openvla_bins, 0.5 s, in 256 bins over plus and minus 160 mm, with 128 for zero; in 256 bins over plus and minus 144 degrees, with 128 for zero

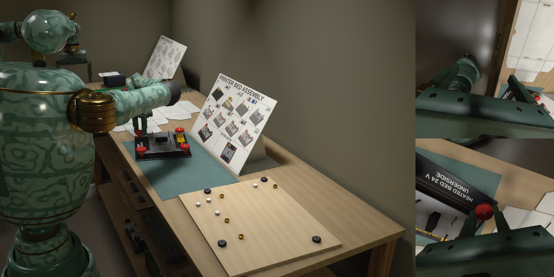R -287 -31 1717, 0 91 42, -82 -24 52, 36. L -564 -249 1720, -1 91 41, 94 -13 31, 110. Base. Camera 720, 1 -91 -41

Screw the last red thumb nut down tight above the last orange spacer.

128 128 128 128 178 151 60 128 128 128 128 128 128 255 128 128 128
